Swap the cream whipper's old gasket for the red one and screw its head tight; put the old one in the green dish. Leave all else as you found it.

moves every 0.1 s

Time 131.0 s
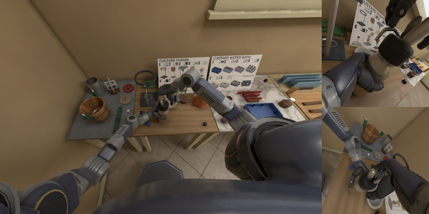C557 R507636348501600500403501524080t515499624i521594625m504594625r487594622l472595607e591607300 L510672348593535492491500400065t515494624i522415625m505413625r488410621l473410609e434631257 E487557

R499499499499448501500
R499499499499448500500
R499499499500448500500
R499500499500448501500
R500501499500449500500e463475530
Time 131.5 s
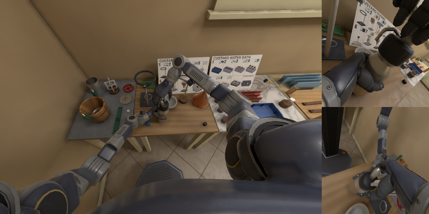C557 R507636348500600500428500431080t515499624i521594625m504594625r487594622l472595607e578595318 L510672348594534492491500400065t515494624i522415625m505413625r488410621l473410609e434631257 E487557

R500510499500461500500
R499520499500476500500t500505500i500497500m500496500r500497500l500492502
R500521498501488500500t500513500i500489500m500488500r500488500l500489502
R501514498t500513500i500488500m500488500r500488500l500490502
R501507499t500512500i500489500m500488500r500488500l500493501 Lt503445484i498527496l500504501
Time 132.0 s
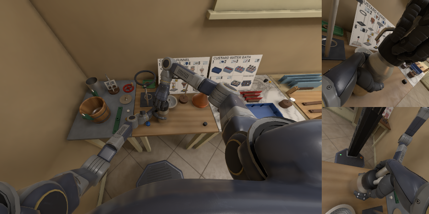C557 R507644348499600500463500407064t515507624i521587625m504586625r487585622l472585609e568592323 L510672348594534492491500400065t515493624i522415625m505413625r488410621l473410609e434631257 E487557

Rt500508500i500497500m501499500r500498500l500499500
R500503500t502531496i499486499m501494499
Rt504550486i499475497m501488498l500502500
R500503499500506499500t505555481i499470495m500484497
R500503499500519499500t505556479i499467494m500481496r500499500e514506493
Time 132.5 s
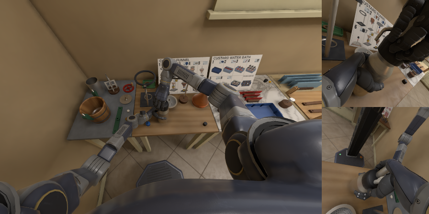C557 R507644349500600500460500408061t514510624i521587625m504586625r487582622l472584609e569593323 L510672348593535492491501400065t515493624i521415625m505413625r488410621l473410609e435631257 E487557

R500503499500532500500t506555479r500497500l500497500
R501503499500541500500
R501503499500547500500e532523470
R500503499500549500500
R500503499500548501500
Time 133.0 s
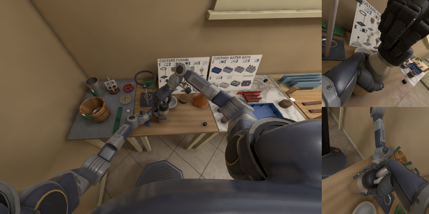C557 R507644348501600501408501461061t514511624i521587625m503586625r487580622l472581609e584603310 L510672348593535492491500400065t515493624i521415625m505413625r488410621l473410609e434631258 E487557

R500503499500548501500e519522465
R500503500500548500500
R500503500500548500500
R500503500500548501500
R500503500500548501500
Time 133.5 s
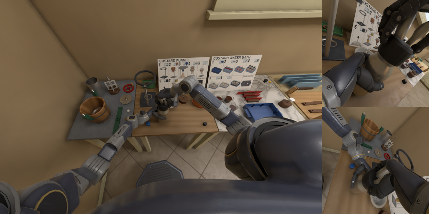C557 R507644348501600500412501548061t515511624i522587625m503586625r487580622l472581609e589615293 L510672348593535492491500400065t515493624i521415625m505413625r488410621l473410609e434631258 E487557

R500503501500546501500
R500503501501540500500
R500502501501533500500
R502502501501528500500t512555479r501492499e484509498
R503502501501525500500t517556479m500480496
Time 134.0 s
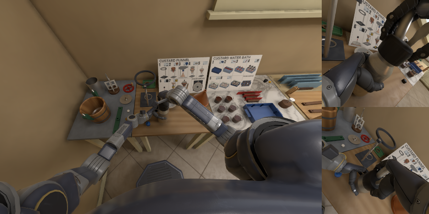C557 R506644348501600500461500592060t505511623i524585625m505587625r487581622l472581609e579623288 L510672348593535490490500401065t515493624i521415625m504413625r488410621l473410609e434630259 E487557

R503502501500524501500
R503502501500520501500t521556479
Rr500499500
Rt508557478m500482497r500506500
hold
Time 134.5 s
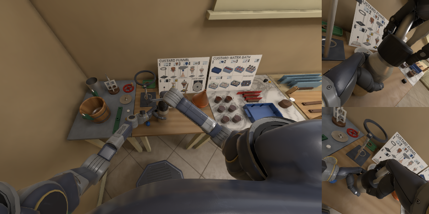C557 R506644348500600500484500599061t518510624i522586625m504585625r487578621l472581609e574625288 L510672348593535491490500400064t515493624i521415625m505413625r488410621l473410609e434630259 E487557

Rm500483497r500501500
R501502500501506500500r500493499
R501502500501513500500
R500502501500515500500t507556479r500497500
R501502501m500482497r500503501
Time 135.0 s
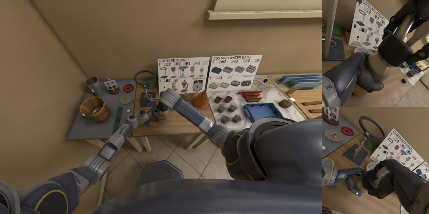C557 R506644348500600499495501600061t512510624i523586625m505586625r487577621l472581609e572625290 L510672348593535490490500401065t515493624i521415625m505413625r488410621l473410609e434630259 E487557

Rt513556479r501500500
Rr501496500
Ri496468494m499481496r501493499
R502502501501507500500t514556478r500495499
R502502501501514500500t515556478r500499500
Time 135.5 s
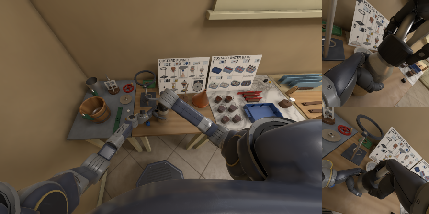C557 R506644348501600500500500600061t510510624i523585625m505586625r487578621l472581609e571625290 L510672348593534489489500401064t514493624i521415625m505413625r488410621l473410609e434630259 E487557

R503502501500517501500e492499506
Rt518557478r500494499
Rt521556478r501491499
hold
Rt523557477m498480496r501492499
Rt514534494i497482499m499489499r500496499 Lt502468496i500515500m500508499r500505500l500503501
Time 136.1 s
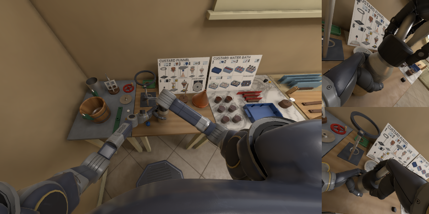C557 R506644348500600500508500600061t508510624i523585625m505586625r488579622l472581609e569625291 L510672348593535488487500401064t514493624i521415625m505413625r488410621l473409609e434630260 E487557

Rt501503500i500498500m500499500r499500500 Lt500497500i500502500m500501500r500501500l500501500
Rt499499500i500501500m500501500r500502500l500502500 Lt500501500i500499500m500499500r500499500l500499500
Rt500498500i499503500m500503500r500503500l500503500 Lt500502500i500498500m500498500r500497500l500498499
Rt501498500i499504500m500504500r500505500l500504500 Lt500502500i500497500m500496500r500496500l500496499
Rt503495499i499507500m500507500r500507500l500507500 Lt500506500i499494500m500493500r500493500l499493497
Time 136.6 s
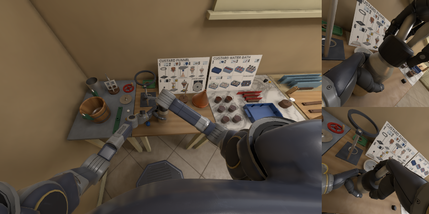C557 R507645348500600500512500599068t507505623i523588626m505589625r487582621l472585609e569625292 L510672348593534491490500400072t514497624i522411625m505410626r488407621l473408608e434630258 E487557

Rt506486499i499516499m500514500r500514500l501510498 Lt500514500i499485500m500486500r500487500l499488494
R500500499t507486500i498519497m499514500r500514500l501510497 Lt501516498i499486499m500486499l499490495
R500500499501501500500t505493501i498515496m499507500r500510500l500508497 Lt501509499i500490499m500491500r500493500
Rt503501501i498507497m499499500
Ri498501499m500495500 Li501497499
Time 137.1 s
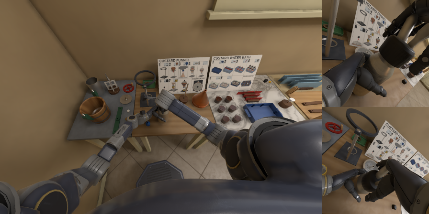C557 R507645348501600500513500599096t514493624i521610622m504603625r487598622l472597606e569625291 L510672348594534492491500400096t515513623i521395624m504394626r488393621l472396602e435631258 E487557

Ri499496501 Li500499500
Ri499493503
Rt500501500i500492503
Ri500491503
Ri501492502
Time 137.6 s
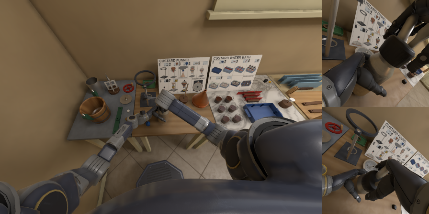C557 R507645348500600500513500599089t515495624i520601625m504599625r487598622l472598606e569625291 L510672348594534492491500400096t515513623i521395624m504394626r488393621l472396602e434631258 E487557

R500496498i501494502 L497498499
R500489498i501496501 L489495500
R500480499i500497501 L481492500
R500471499500499500500i500498500 L474490501
R500463499500496500500 L470487501
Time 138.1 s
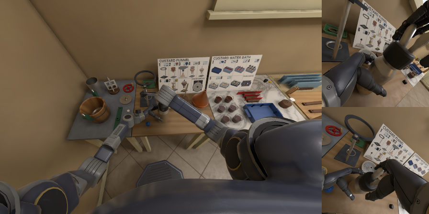C557 R507637348500600500513500599086t515496624i521594627m504599625r487598622l472598606e568623296 L502669349594534492491500400096t515513623i521395625m504394626r488393621l472396602e432631255 E487557

R500460499500491500500i500506499e501482525 L470484502
R500458499500487500500i500507499e504480525 L470479502
R502457499500486500500i500503499e503479524 L469472502
R508462497500486500500i500499499 L469465501
R518472494500486500500 L470460501e482494497
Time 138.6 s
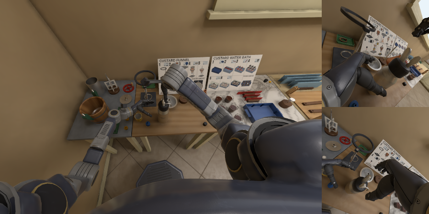C557 R508614348500600500490500599088t515495624i521598626m504599625r487598622l472598606e570613308 L485656350594534492492500400096t515513623i521395625m504394626r488393621l472396602e425630251 E487557

R530483491500487500500 L473461501e482493500
R539493489499487500500 L479469500e486494502
R544499489499486500500 L487479500e491495502
R546500489500486500500 L495490500e495497502
R541500489500488500500
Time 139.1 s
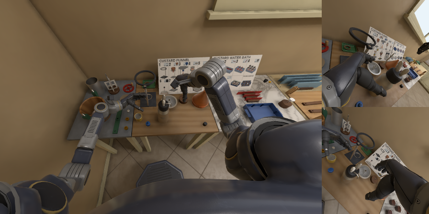C557 R529610343500600500464500593088t515495624i521598625m504599625r487598622l472598606e584617294 L475642351594534492492500400096t515513623i521395625m504394626r488393621l472396602e419627252 E487557

R532500491500490500500
R521499494500493500500
R509499497
hold
hold
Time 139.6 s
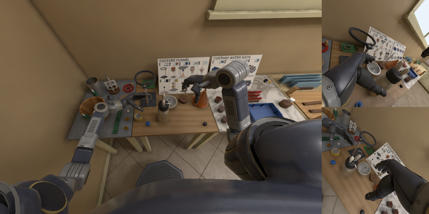C557 R539610341500600500454500589088t515495624i521598625m504599625r487598622l472598606e588619286 L475642351594534492491500400096t515513623i521395625m504394626r488393621l472396602e418627252 E487557

hold
hold
hold
hold
hold
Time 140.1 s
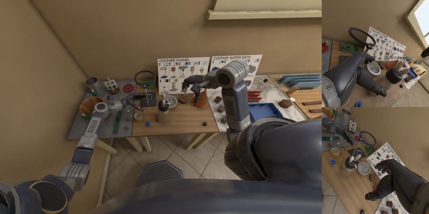C557 R539610341500600500454500589088t515495624i521598625m504599625r487598622l472598606e588619287 L475642351594534492491500400096t515513623i521395625m504394626r488393621l472396602e419627252 E487557

hold
hold
hold
hold
hold
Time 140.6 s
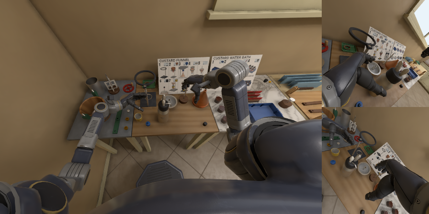C557 R539610341500600500454500589088t515495624i521598625m504599625r487598622l472598606e588619286 L475642351594534492491500400096t515513623i521395625m504394626r488393621l472396602e419627252 E487557

done
